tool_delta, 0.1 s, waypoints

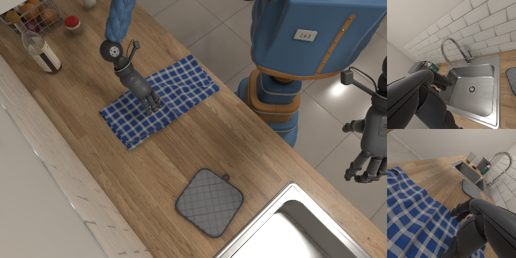R -173 920 501, 2 100 -1, 69 -2 -73, 90, tips 17 -6 124, 28 100 125, 6 99 125, -17 100 121. L 366 625 198, 0 100 -1, 7 1 100, 96, tips 17 13 122, 29 -105 124, 6 -107 125, -18 -107 121. Camera 990, 0 92 38, 100 0 0

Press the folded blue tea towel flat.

R436517519500499519499t500501500i500500500m500500500r500500500 L500501500500500500500t500500501i500498500m500500500r500501500
